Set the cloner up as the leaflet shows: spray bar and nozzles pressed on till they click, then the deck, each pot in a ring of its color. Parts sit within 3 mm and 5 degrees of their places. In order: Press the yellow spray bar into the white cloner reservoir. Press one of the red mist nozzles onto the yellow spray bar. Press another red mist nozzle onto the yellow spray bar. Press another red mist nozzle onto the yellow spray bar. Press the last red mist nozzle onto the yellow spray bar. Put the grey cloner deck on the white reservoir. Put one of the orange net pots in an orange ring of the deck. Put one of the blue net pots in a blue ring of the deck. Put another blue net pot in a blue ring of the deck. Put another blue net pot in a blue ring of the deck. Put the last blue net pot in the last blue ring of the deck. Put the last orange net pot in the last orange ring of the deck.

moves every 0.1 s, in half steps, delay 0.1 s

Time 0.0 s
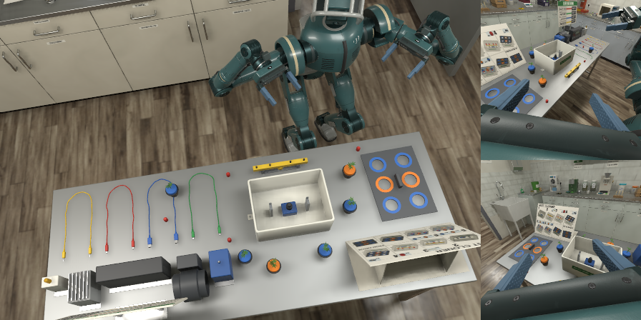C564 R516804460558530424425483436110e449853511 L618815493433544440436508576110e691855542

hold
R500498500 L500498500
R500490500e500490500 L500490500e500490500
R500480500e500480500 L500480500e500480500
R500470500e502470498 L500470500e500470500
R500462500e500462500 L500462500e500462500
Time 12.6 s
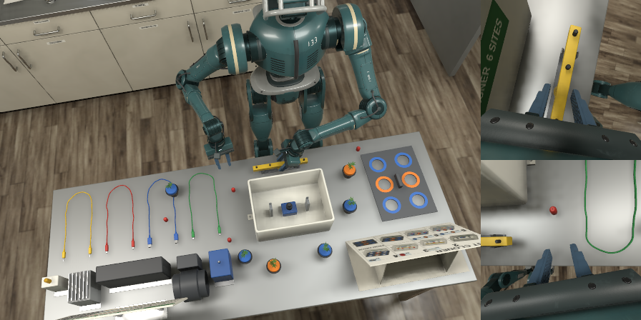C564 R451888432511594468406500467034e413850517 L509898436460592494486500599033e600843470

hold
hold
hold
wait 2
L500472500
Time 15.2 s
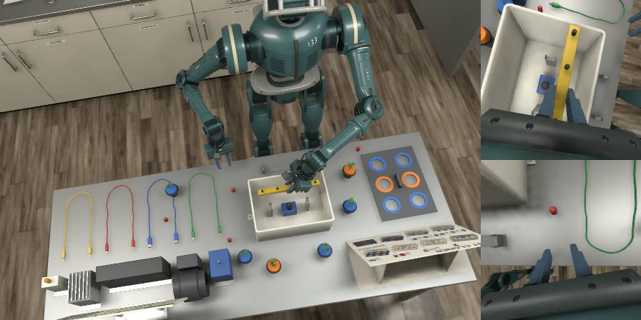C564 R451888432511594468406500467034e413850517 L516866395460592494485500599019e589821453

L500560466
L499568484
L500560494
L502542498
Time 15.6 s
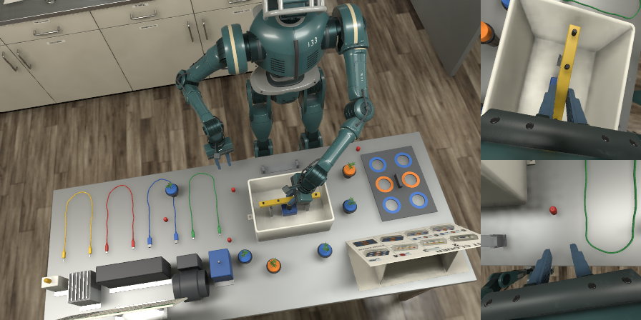C564 R451888432511594468406500467034e413850517 L516876387461592495486500599019e581822452

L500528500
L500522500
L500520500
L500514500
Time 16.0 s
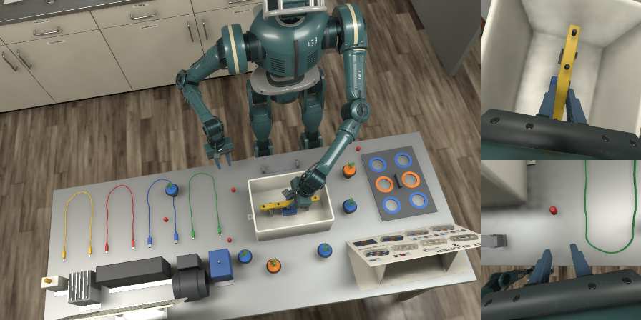C564 R451888432511594468406500467034e413850517 L516883387461592494486500599019e578824453

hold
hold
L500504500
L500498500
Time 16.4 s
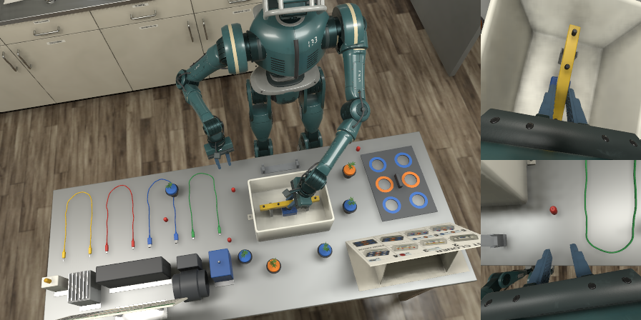C564 R451888432511594468406500467034e413850517 L517883387460592494486500599019e578824453

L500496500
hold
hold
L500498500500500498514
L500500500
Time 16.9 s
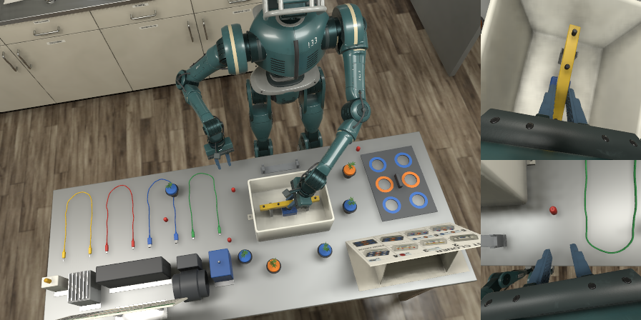C564 R451888432511594468406500467034e413850517 L517883387460592494486500599019e579824453

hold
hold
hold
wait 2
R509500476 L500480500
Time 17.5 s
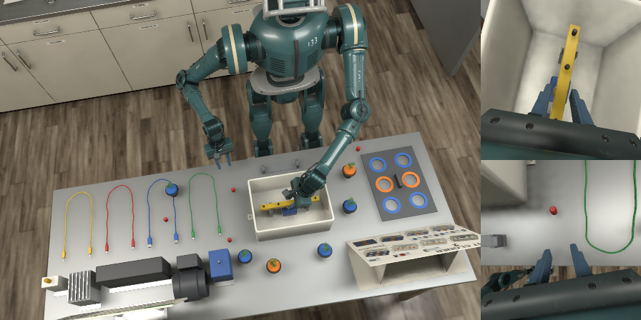C564 R451888432511594468406500467034e413850517 L517883387461592494486500599033e579824453

R519500453 L504458502500496500500
R524502435 L517442515502486500500
R526508429500502500500 L532438532502478498500
R526520429 L549440551502474498500e595508519
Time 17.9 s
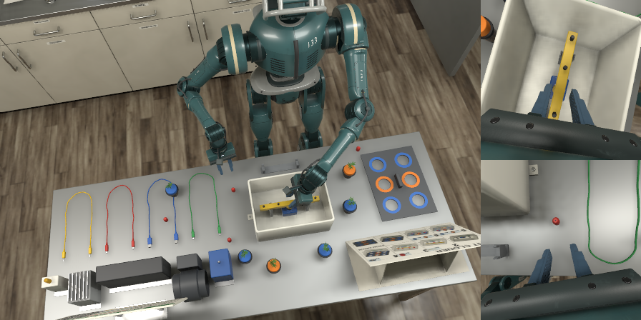C564 R454888423511594468406500467034e415853507 L518876388462592493481500598033e584823453

R523534439 L561450563504472498500
R516550457 L570462572504470498500
R509556476 L572474574502470500500
R504550492 L576488576504468500500
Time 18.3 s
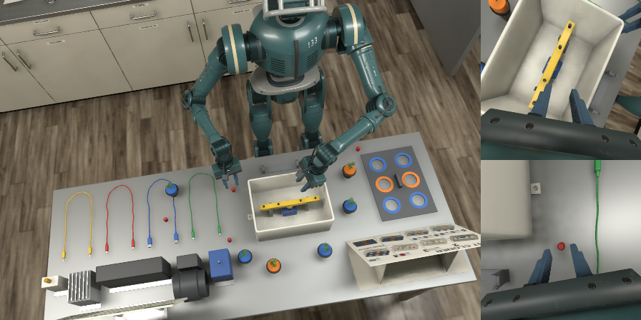C564 R459895411511594468405500468034e421857496 L530865400465593486462500592033e604824458

R502534500498500500466 L576498576504468498500
R500520502 L576510576504466496500
L576518576504466498500
L576524574504466498500
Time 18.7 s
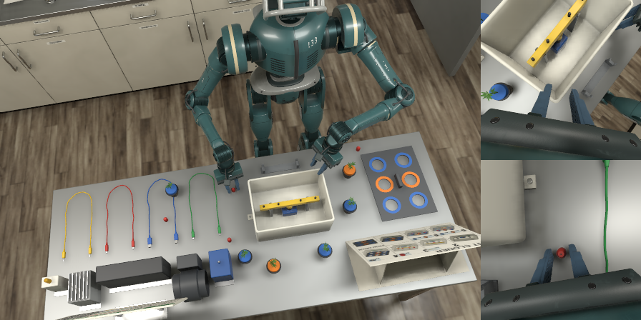C564 R459903410511594468405500468025e423858497 L545864416470593479441499581033e623826470

L578528572504464498500
L576532572504464498500
L574534570504466498500
L574538570504468496500
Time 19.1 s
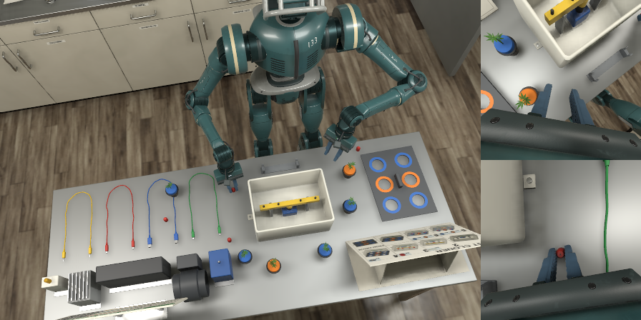C564 R459903410511594467405500468016e423858497 L561869432477594474422498563033e637827487

L576540568504468496500
L574544566502468498500
L575546562502468498500
L575550560502468498500
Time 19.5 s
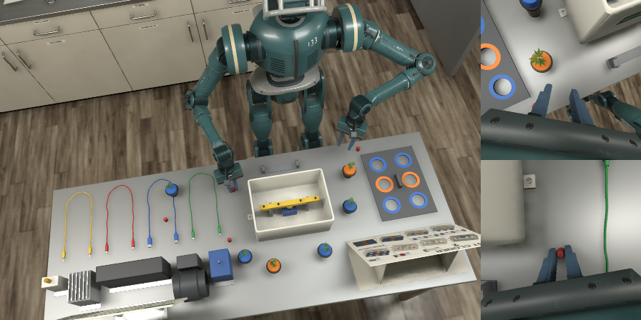C564 R459903410511594467405500468016e423858497 L577877446485595471410499543033e647824506

L571550556502470498500
L560542545502476498500
L544530533502484498500
L523518517502492498500
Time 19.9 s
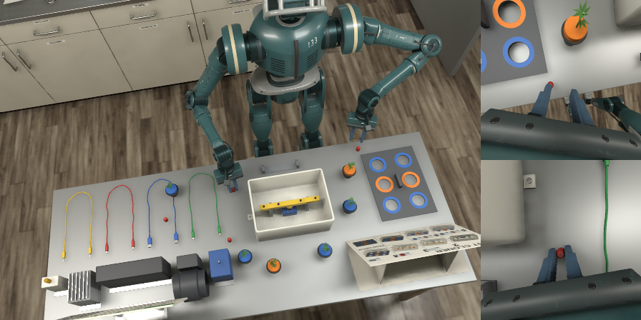C564 R459903410511594467405500468016e423858497 L591887458492595470403499523033e652816521

hold
L500500500
L500498498500500500500
R500496500
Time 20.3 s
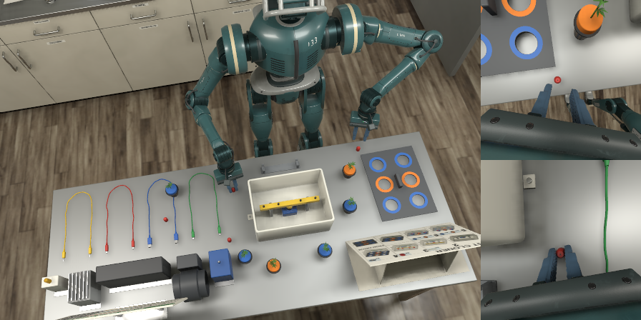C564 R459903410511594467405500468016e423858497 L594889460494595470402500519033e653815523

R500470498e500498494 L500500500
R502438494500498500500e495494482
R509410486500496500500e494490464
R513398479502496500500e497486448
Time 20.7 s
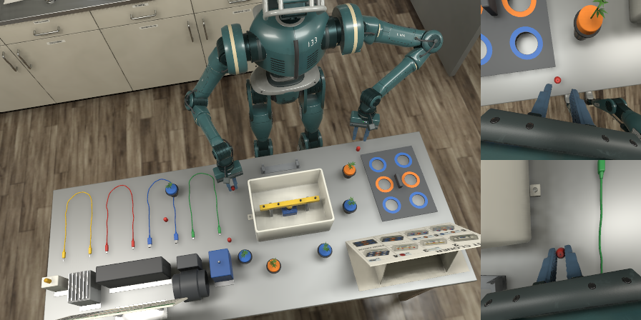C564 R460895409511594467406500467016e423857495 L594889460494595470402500519033e653815523

R520392473502496500500e500480432
R532396470500494500500e488464419
R548406467500492500500e483450409
R562418465500492500500e495446406
